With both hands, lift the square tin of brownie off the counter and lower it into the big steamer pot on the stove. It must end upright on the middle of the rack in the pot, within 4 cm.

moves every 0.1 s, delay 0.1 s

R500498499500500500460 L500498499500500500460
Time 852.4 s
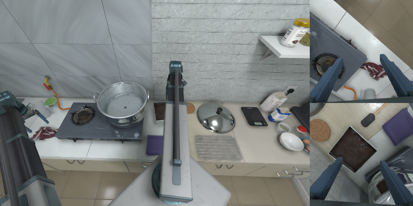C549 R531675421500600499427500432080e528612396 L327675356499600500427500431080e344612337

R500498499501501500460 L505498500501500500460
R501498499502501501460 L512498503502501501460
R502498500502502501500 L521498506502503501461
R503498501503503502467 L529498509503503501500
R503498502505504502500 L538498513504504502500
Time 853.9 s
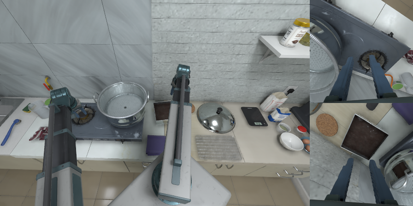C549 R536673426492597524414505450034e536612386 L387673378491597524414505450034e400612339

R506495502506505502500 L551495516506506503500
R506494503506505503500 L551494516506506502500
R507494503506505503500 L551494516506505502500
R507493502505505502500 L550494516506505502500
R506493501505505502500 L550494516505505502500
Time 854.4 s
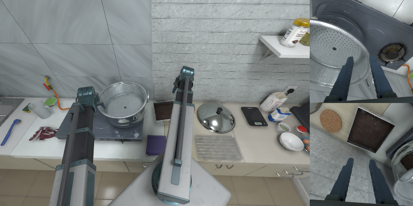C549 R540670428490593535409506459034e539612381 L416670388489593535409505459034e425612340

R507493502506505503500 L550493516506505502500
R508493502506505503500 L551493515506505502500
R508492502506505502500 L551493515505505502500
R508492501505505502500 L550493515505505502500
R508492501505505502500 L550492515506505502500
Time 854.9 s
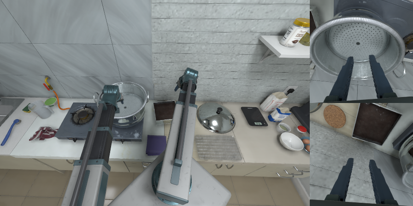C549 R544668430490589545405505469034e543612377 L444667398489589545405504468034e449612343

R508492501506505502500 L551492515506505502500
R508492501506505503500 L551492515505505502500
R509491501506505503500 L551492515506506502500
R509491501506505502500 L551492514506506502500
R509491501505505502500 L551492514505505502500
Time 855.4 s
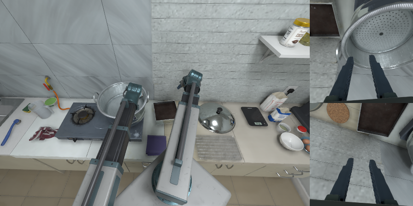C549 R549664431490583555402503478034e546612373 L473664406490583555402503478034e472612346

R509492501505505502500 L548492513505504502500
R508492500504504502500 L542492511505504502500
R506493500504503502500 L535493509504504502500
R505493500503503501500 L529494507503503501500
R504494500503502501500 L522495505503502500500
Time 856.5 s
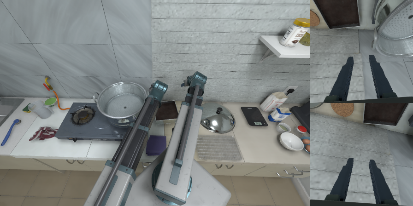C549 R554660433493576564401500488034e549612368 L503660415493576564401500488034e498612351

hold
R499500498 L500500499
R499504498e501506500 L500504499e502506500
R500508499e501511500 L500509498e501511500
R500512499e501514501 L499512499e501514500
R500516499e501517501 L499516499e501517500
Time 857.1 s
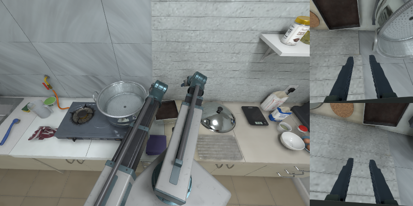C549 R554660432493576564401500488034e549611368 L503660415493576564401500488034e498611351

R499519499e501520501 L499519499e501520501
R499522499e500521502 L500522499e501521502
R499525499e500522504 L500525499e501522504
R500526499e501522504 L500526498e501522504
R500524498e501521502 L499525498e501521502
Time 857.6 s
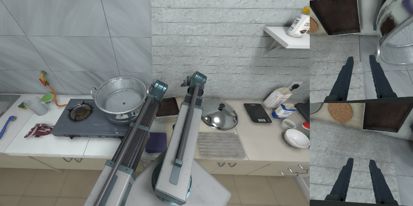C549 R554661433493577563401500488034e549611369 L503660415493577563401500488034e498611351

R500522498e501521500 L499523499e501521501
R499523499e501522501 L499523499e501522501
R499523499e501521502 L500523499e501521501
R500523499e501521501 L500523499e501521501
R500523499e501522501 L500523499e501522501
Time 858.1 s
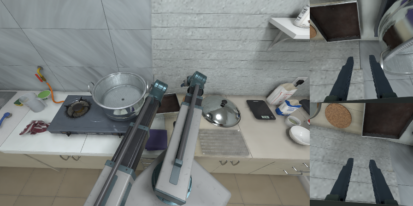C549 R554661432493577563401500488034e549611369 L503661415493577563401500488034e498611351

R500523499e501521501 L499523499e501521501
R499523499e500521501 L499523499e501521501
R499523498e500522501 L500524499e501522501
R500523498e501521501 L500523499e501521501
R500524499e501522502 L500524498e501522501
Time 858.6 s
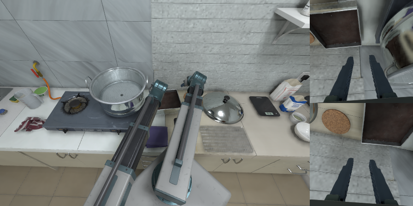C549 R554661432493577563401500488034e549611369 L503661415493577563401500488034e498611352

R500523499e501521502 L499523499e501521501
R499523499e501522501 L499524499e501522501
R499523499e501521501 L499523499e501521501
R500523499e501522501 L500523499e501522500
R500523499e501521501 L500523499e501521501
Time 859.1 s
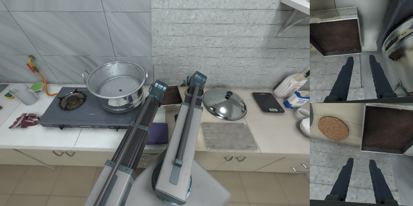C549 R554661432493577563401500488034e549611369 L503661415493577563401500488034e498611352

R500524499e501522502 L500524499e501522501
R499524499e500521502 L500524499e501521501
R499523499e500521501 L499523499e501521501
R500523499e501521501 L499523499e501521500
R500522499e501521501 L500522499e501521500
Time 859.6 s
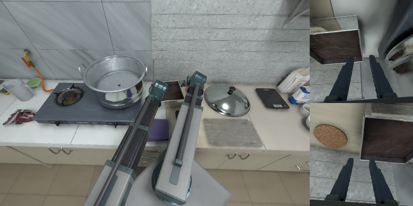C549 R554661432493578563401500488034e549611369 L503661415493577563401500488034e498611352

R500523499e501522501 L500523499e501522501
R500522499e501522500 L500523499e501522500
R499520499e501521499 L499520499502500501500e501521499
R499516499e500520497 L499516499e501520497
R500510499e501514499 L500511499e501514498
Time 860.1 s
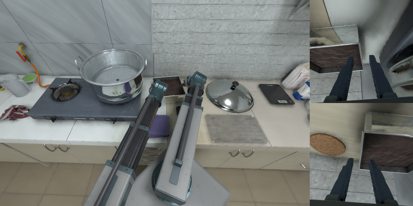C549 R554660432493577564401500488034e549611369 L503660415492577564401500488034e498611351

R500505499e501508500 L500506499e500508500
R500501499
hold
hold
hold
R498498506 L499499503
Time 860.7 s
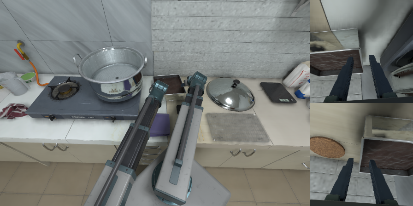C549 R554660432493576564401500488034e550612368 L503660415492576564401500488034e499612351

R497498514 L499499508
R497499522 L498499513
R497498528 L498499516
R496498531 L498501516499500499500
R496499531 L498503514497500499500
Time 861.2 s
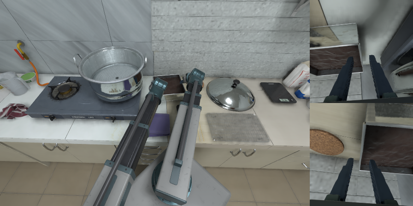C549 R553660442493576564401500488034e549612377 L502660421492576564401500488034e498612356

R495501530498500500500 L499505510495500499500
R496504528496500500500 L500507505493500499500
R497508519492500499500 L500509501491500499500
R498511510490500499500 L499509499490500499500
R499510503490500499500 L499508499491500499500
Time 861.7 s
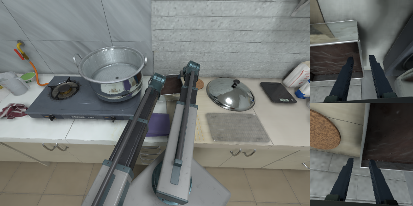C549 R551663457493581558401500488034e548612396 L502664426493583555401500488034e498612366

R500508500491500499500 L500506499493500499500
R500507499492500499500 L500504499494500499500
R500505499494500499500 L500503499495500499500
R500503499495500500500 L500502499
R499501499497500500500 L500500499498500500500
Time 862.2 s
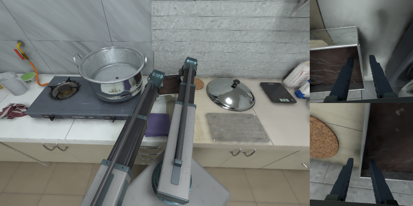C549 R551668458495589545401500488034e548612405 L502668426495590544401500488034e497612374

R500499499 L500499499
R500498498499500500500
hold
R500497499500500500466 L500498499500500500466
hold
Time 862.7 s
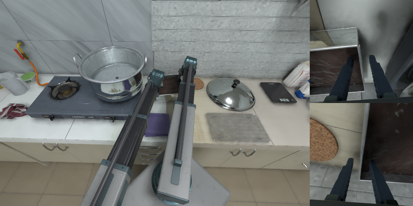C549 R551669458495591541401499488034e548612407 L502669426495591542401500488034e497612375

hold
hold
hold
hold
hold
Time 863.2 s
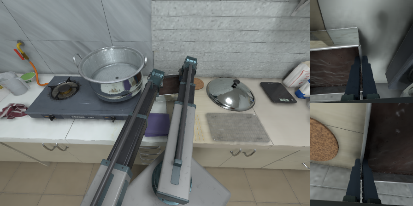C549 R551669458494591542401499488003e548612407 L502669426496591542401501488003e497612375

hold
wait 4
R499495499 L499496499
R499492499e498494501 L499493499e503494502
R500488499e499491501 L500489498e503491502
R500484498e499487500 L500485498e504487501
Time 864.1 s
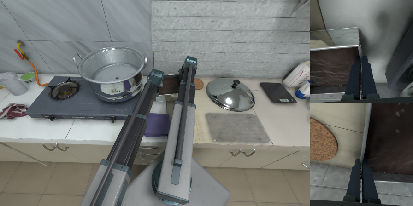C549 R551669458494591541401499488003e548612407 L502669425496591542401501488002e496612374

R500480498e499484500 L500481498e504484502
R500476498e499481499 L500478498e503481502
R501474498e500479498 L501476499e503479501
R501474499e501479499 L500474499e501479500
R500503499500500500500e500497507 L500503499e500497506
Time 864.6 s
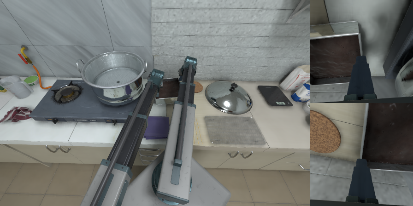C549 R551669458494591542401499488000e548612407 L502669426495591542401500488000e497612375

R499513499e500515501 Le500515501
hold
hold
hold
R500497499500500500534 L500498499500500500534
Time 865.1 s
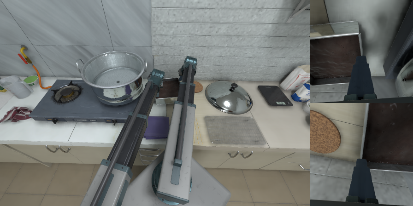C549 R551669458494591542401499488000e548612407 L502669426495591542401500488000e497612375

L500498499
hold
hold
hold
hold
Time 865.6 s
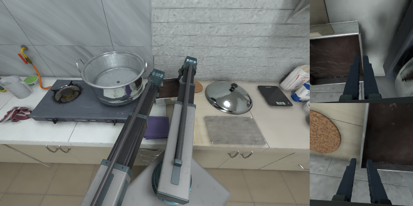C549 R551669458494591542401499488029e548612407 L502669426495591542401500488013e497612375

hold
hold
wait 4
R500500499 L499501499
R500507499e500510500 L499508499e500510501
R500515499e500517500 L500515499e500517501
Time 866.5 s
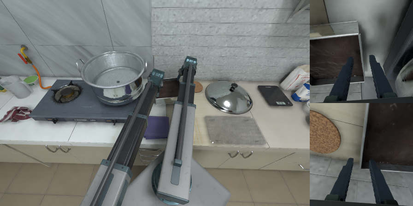C549 R551669458494591542401499488034e548611407 L502669426495591542401500488034e497611375

R500518499e500521500 L500519499e500521500
R499516499e500518500 L500516499e500518500
R499508499e500511500 L500509499e500511500
hold
hold
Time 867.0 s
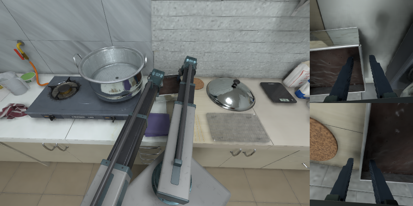C549 R551669458494591542401499488034e548612407 L502669426495591542401500488034e497612375

hold
hold
R500497499500500500466 L500498499500500500466
hold
hold
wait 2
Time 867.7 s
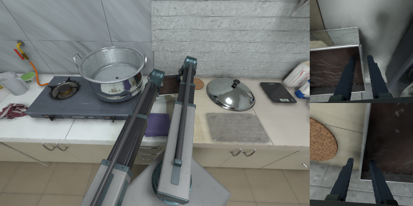C549 R551669458494591542401499488028e548612407 L502669426495591542401500488018e497612375

hold
hold
hold
hold
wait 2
R500495498 L500496499
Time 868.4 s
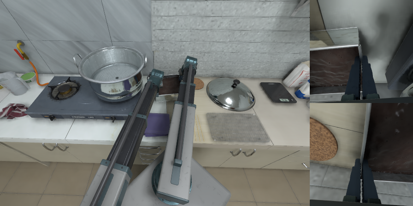C549 R551669458494591542401499488003e548612407 L502669426496591542401501488002e497612375

R500492498e499494500 L500492499e502494500
R499488498e499491500 L500488498e503491501
R499484498e499487500 L500484498e503487500
R500479498e499484499 L500481499e503484501
R500476498e499481499 L500478499e503481501
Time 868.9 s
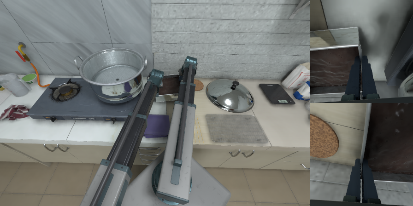C549 R551669458494591541401499488003e548613407 L502669425496591542401501488002e496613374

R500473498e499479498 L500475498e503479500
R500471498e499479497 L500473498e503479498
R500468498e499478495 L500469499e503478497
R500467498e499478495 L500468498e503478496
R500468498e499478497 L500468498e503478497
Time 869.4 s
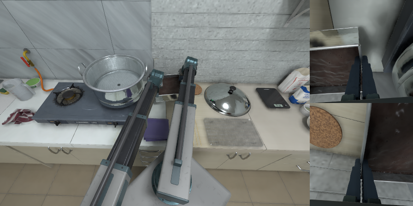C549 R551669458493590543401498488003e548613406 L502669425496590543401501488002e496613374

R500470499e498479499 L500470498e503479500
R500469499e498478499 L500470499e502478500
R500469498e498478499 L500470498e502478499
R500470498e498479499 L500470498e502479499
R500470498e498478499 L500470498e502478500
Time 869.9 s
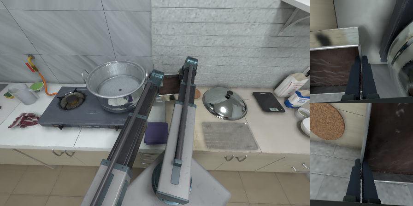C549 R551669458493590543401498488003e548613406 L502669425495590543401501488002e497613373

R500470498e498479499 L500470498e502479499
R500469498e498478498 L500470498e502478499
R500469498e499478499 L500469498e503478499
R500469498e499479498 L500469498e503479499
R500469498e499479498 L500469498e502479499
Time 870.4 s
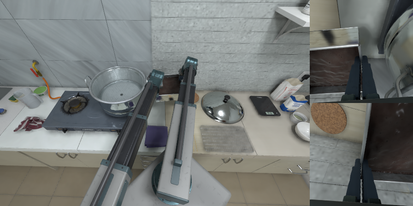C549 R551669458493590543401498488003e548613405 L502669425495590543401501488002e497613373

R500470498e498479500 L500471498e502479500
R500470498e498478500 L500470498e502478500
R500470498e499479499 L500470498e502479500
R500469498e499479499 L500470498e503479500
R500469498e499478499 L500470498e503478500
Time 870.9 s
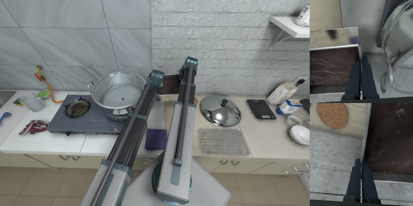C549 R551669458493590543401498488003e548613405 L502669425495590543401501488002e496613373

R500470498e499478499 L500470498e503478500
R500469498e499479499 L500469498e503479499
R500470498e499478499 L500470498e503478500
R500469498e499479499 L500470498e503479500
R500469498e499478499 L500470498e502478500
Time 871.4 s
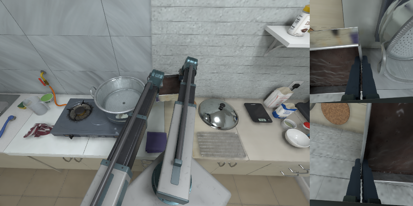C549 R551669458493590543401498488003e548613405 L502669425495590543401501488002e496613373

R500470498e499478499 L500470498e502478500
R500470498e499479499 L500470498e502479500
R500470498e499478499 L500470498e502478500
R500469498e499478498 L500469498e502478499
R500469498e499478499 L500470498e503478499
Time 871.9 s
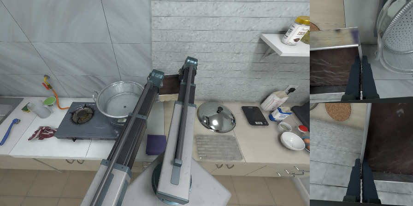C549 R551669458493590543401498488003e548613405 L502669425495590543401501488002e496613373

R500471497e499478500 L500472498e502478501
R500475497e498479502 L500475498e502479503
R500479498e498482503 L500479498e502482503
R500484498e499488503 L500485498e503488503
R500490497e499495501 L500491498e503495501
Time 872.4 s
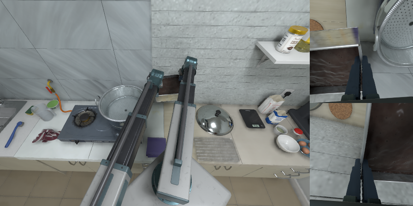C549 R551669458494591542401499488003e548613406 L502669425496591542401501488002e496613374

R500494497e499499500 L500494497e503499501
Re499501501 Le503501501
L500497498
R500497498
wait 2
R496497497 L496497497
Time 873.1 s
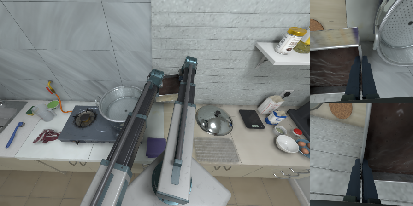C549 R551669458494591542401499488003e548612406 L502669425496591542401501488002e496612374

R492497496 L492497496
R486497495 L486497496
R481497494 L480497495
R474497493 L474497494
R470497493 L469497494500501501500
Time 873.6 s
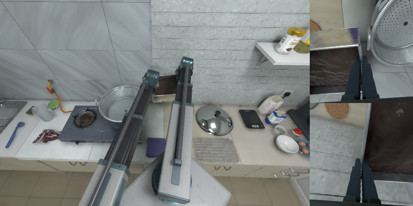C549 R544669457494591542401499488003e543612405 L494669424496591542401501488002e491612373

R464497492500501499500 L464497494
R460497491 L459497493
R456497490501501500500 L456497492
R455497490 L455497491
R456497490 L456497491500501501500
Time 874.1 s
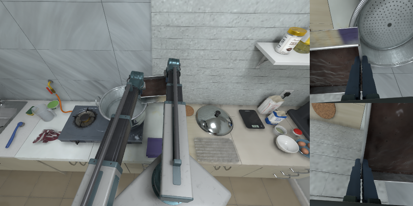C549 R523669453495591542401499490003e526612402 L473669422497591542401501489002e473612370

R456497491 L456497492
R456497491500501500500 L456497493
R456497491 L456498492
R456497490 L457498492500501502500
R456497490 L457498492
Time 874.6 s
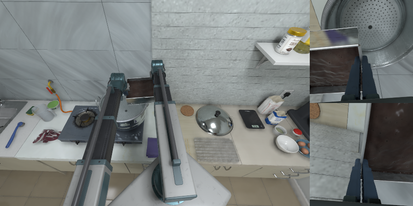C549 R498669450495591541400499491003e506612398 L448669418497591542400502490002e452612366

R456497490501501500500 L456498492
R456498490 L456498492
R459498491 L460498493500501501500
R464497492 L465498493
R470497493500500500500 L471497494
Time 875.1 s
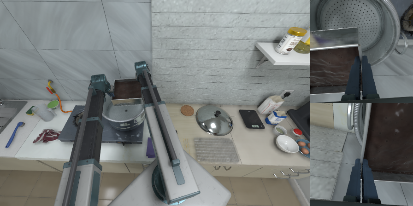C549 R475669446496591542400499492003e486612394 L425669415498591542400501492002e432612363

R475497494 L476497495
R481497494 L482497496
R486498495 L487498496
R492498496 L493498497
hold
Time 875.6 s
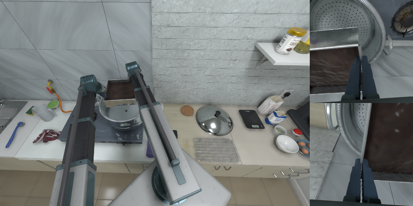C549 R464669444496591542400499492003e476612393 L414669414498591542400501492002e421612362

hold
hold
R500499498e498504499 L501499498e503504499
R500504498e498508499 L501504498e503508499
R500510497e498514499 L502510498e503514500
R501515498e498518500 L502515499e503518501
